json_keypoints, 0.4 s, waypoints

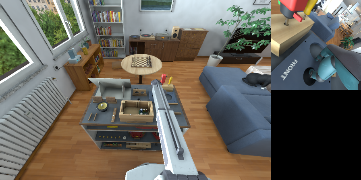R 821 -107 40, -1 5 -100, -2 -100 -5, 16, tips 15 23 122, 15 71 123, 7 36 87, -9 31 79, -18 32 70. Base. Camera 37 173 879, 73 2 -69, 2 -100 0
{"arm": {"points": [822.7, -113.8, 160.3, 821.9, -89.5, 41.4, 821.1, -125.4, 39.6], "thumb": [15.0, 22.6, 121.9], "index": [14.9, 70.6, 123.1], "middle": [6.5, 36.4, 86.8], "ring": [-8.9, 31.4, 78.6], "little": [-18.3, 32.2, 70.0]}, "base": [0.0, 0.0, 0.000]}

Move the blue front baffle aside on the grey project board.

{"arm": {"points": [822.7, -113.3, 160.1, 821.8, -92.0, 41.1, 821.2, -122.1, 39.5], "thumb": [15.1, 29.3, 121.9], "index": [15.0, 72.1, 123.1], "middle": [6.5, 36.5, 86.1], "ring": [-8.9, 31.3, 78.1], "little": [-18.1, 32.4, 70.5]}, "base": [0.1, 0.1, 0.000]}
